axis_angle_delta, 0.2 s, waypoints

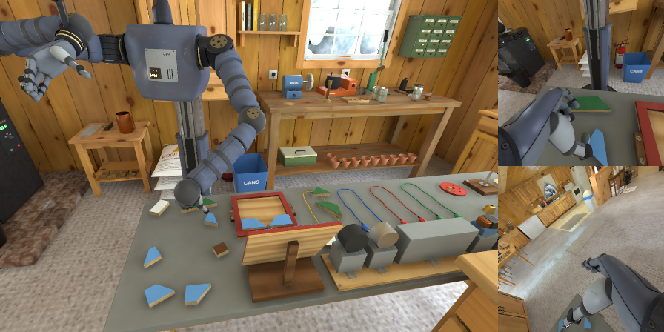R 530 -55 1311, 53 67 -52, 71 -69 -17, 96, tips 15 -12 123, 21 106 124, 4 106 125, -13 107 122, -28 104 102. L 401 205 857, -32 26 -91, 64 77 0, 34, tips 15 -13 110, 16 -81 111, 6 -43 74, -10 -39 64, -22 -39 59. Base. Camera 1040 457 1428, -85 -10 -51, -13 99 2

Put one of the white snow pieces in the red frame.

right position: 0.0 0.0 0.0; rotation: -0.04 -0.99 0.11 0.1; thumb: 0.0 0.0 0.0
left position: -0.9 -7.0 -0.1; rotation: -0.06 -0.05 1.00 12.5; thumb: 0.0 0.1 0.0; index: 0.0 0.0 0.0; middle: 0.0 0.0 0.0; ring: 0.0 -0.1 0.0; little: 0.0 0.0 0.0
base: 0.0 0.0 0.0
